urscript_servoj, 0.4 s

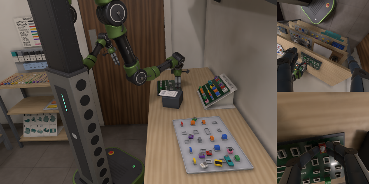R joints 15 10 89 26 -75 131, 556 -305 38, -7 -5 -100, -84 -54 8, 16, tips 0 -17 145, 12 15 146, -12 16 146. L joints 6 -3 130 0 -100 -132, 441 190 187, 0 -48 -88, 68 64 -36, 126, tips 0 75 145, 12 -74 147, -12 -74 147. Torso joints 671. Base. Camera -617 -991 679, 66 61 -44, 64 -76 -10
servoj([0.2555, 0.1718, 1.5593, 0.4549, -1.3118, 2.2907]) # right
rq_move(223) # right
set_thumb([0.000, -0.017, 0.145]) # right
set_index([0.012, 0.015, 0.146]) # right
set_middle([-0.012, 0.016, 0.146]) # right
servoj([0.0978, -0.0590, 2.2647, -0.0040, -1.7541, -2.2984]) # left
rq_move(0) # left
set_thumb([0.000, 0.075, 0.145]) # left
set_index([0.012, -0.074, 0.147]) # left
set_middle([-0.012, -0.074, 0.147]) # left
set_torso([0.671])
set_base([0.000, 0.000, 0.0000])

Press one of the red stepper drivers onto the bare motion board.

servoj([0.2761, 0.1655, 1.6583, 0.4448, -1.3965, 2.3349]) # right
rq_move(218) # right
set_thumb([0.000, -0.019, 0.145]) # right
set_index([0.012, 0.017, 0.146]) # right
set_middle([-0.012, 0.018, 0.146]) # right
servoj([0.0977, -0.0600, 2.2662, -0.0040, -1.7542, -2.2983]) # left
set_base([0.000, 0.000, 0.0002])
